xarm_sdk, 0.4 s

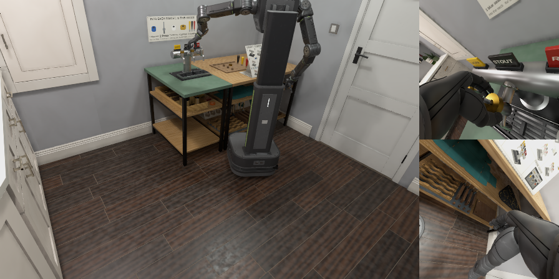R 163 -298 723, -7 -19 -98, 99 13 -10, 81, tips 13 -10 103, 18 89 104, 3 90 105, -11 90 102, -24 88 86. L 437 569 992, 0 0 -100, -8 -100 0, 38, tips 13 -14 105, 20 -65 105, 6 -65 105, -8 -33 55, -18 -33 50. Base. Camera -1841 671 1515, 83 -11 -55, -10 -99 5
right.set_servo_cartesian([163.4, -298.2, 723.0, -174.3, 10.0, 98.7])
right.set_gripper_position(850)
right.move_thumb(12.6, -10.4, 103.3)
right.move_index(17.7, 89.0, 104.2)
right.move_middle(3.4, 89.7, 105.3)
right.move_ring(-10.5, 90.0, 102.2)
right.move_little(-23.6, 87.9, 85.7)
left.set_servo_cartesian([437.3, 568.9, 991.9, 179.8, 0.2, -4.8])
left.set_gripper_position(405)
left.move_thumb(12.8, -14.0, 104.5)
left.move_index(20.1, -64.9, 105.4)
left.move_middle(5.6, -65.1, 105.5)
left.move_ring(-8.2, -33.3, 55.5)
left.move_little(-17.7, -32.5, 50.1)
base.move(0.0, 0.0, 0.0)

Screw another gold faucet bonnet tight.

right.set_servo_cartesian([163.5, -298.3, 723.0, -174.3, 9.9, 98.7])
right.move_thumb(12.5, -10.3, 103.3)
right.move_index(17.8, 89.0, 104.3)
right.move_middle(3.3, 89.6, 105.3)
right.move_ring(-10.6, 89.9, 102.2)
right.move_little(-23.7, 87.8, 85.8)
left.set_servo_cartesian([437.3, 568.9, 991.9, 179.8, 0.4, -4.9])
left.set_gripper_position(304)
left.move_thumb(12.3, -17.2, 104.5)
left.move_index(20.1, -58.7, 105.4)
left.move_middle(5.6, -58.8, 105.5)
left.move_ring(-8.2, -33.4, 54.8)
left.move_little(-17.5, -32.5, 50.2)
base.move(-0.1, 0.1, 0.0)
